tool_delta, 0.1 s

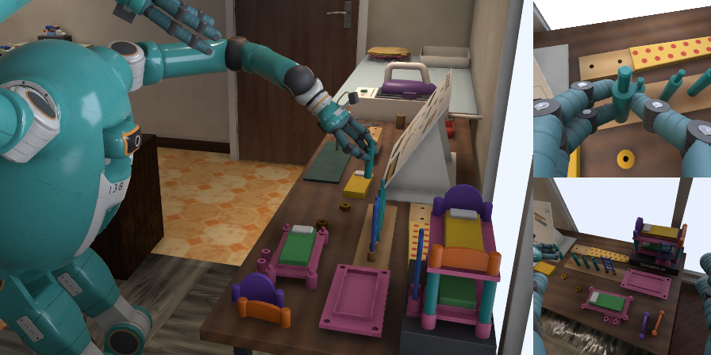R -94 115 898, 85 50 13, 11 8 -99, 126, tips 0 -75 146, 12 74 147, -12 74 147. L 231 446 1252, 67 67 -31, -48 7 -88, 9, tips 0 14 144, 12 -13 146, -12 -10 146. Base. Camera 599, 0 37 93, 100 1 0

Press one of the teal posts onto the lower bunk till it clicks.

R500500500 L490542469500493508491t500472484i500525487m500521489 B500500500
